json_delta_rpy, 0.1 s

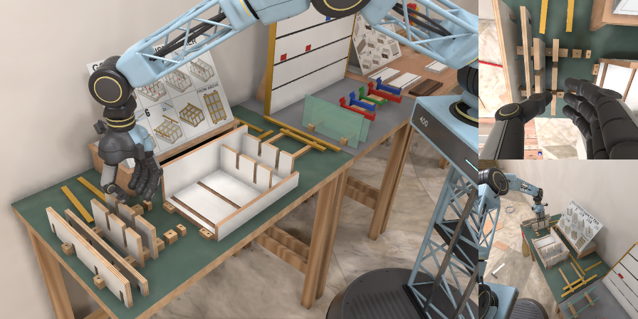R 904 -22 154, -1 -1 -100, -79 -62 2, 20, tips 0 -23 176, 30 20 178, 0 20 178, -30 20 179. Base. Camera 794 799 768, -15 -82 -55, -99 15 3

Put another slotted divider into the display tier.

{"arm": {"position": {"x": 0.4, "y": 0.6, "z": -6.0}}}
